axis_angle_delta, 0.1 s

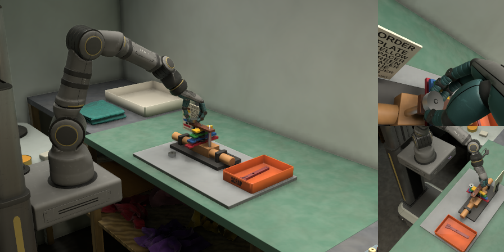R 510 -37 140, -1 1 -100, 84 -54 -1, 20, tips 11 23 104, 21 55 106, 5 55 105. Base. Camera -522 -1301 711, 59 73 -34, 78 -63 -1

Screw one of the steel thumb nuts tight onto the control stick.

position: 0.1 0.0 0.1; rotation: -0.06 -0.05 -1.00 7.3; gripper: 0.5; thumb: 0.5 2.4 -0.8; index: -0.3 -1.4 -0.4; middle: 0.0 -1.0 -0.4
base: 0.0 0.0 0.0
